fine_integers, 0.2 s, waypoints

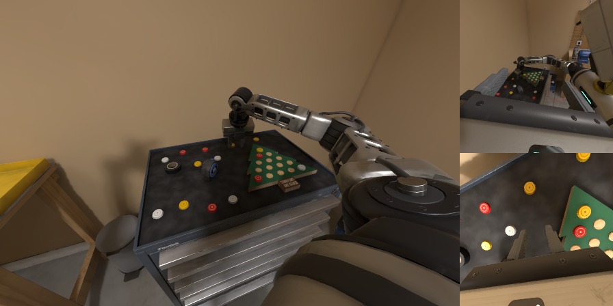R 493 -444 73, 26 -18 -95, -55 -83 0, 37. L 352 99 470, -9 -98 -18, -96 13 -25, 110. Base. Head -42 34. Camera 105 -59 402, 61 -55 -56, -67 -74 0
49339,-44424,7256,28836,-8722,4654,3694,35151,9865,47006,11135,-15752,12303,11000,0,0,0,-7360,5994

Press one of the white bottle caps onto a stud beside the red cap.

52869,-40911,6646,29129,-8176,4511,3694,35162,9873,46976,11129,-15749,12301,11000,-1,-1,-2,-7356,5992
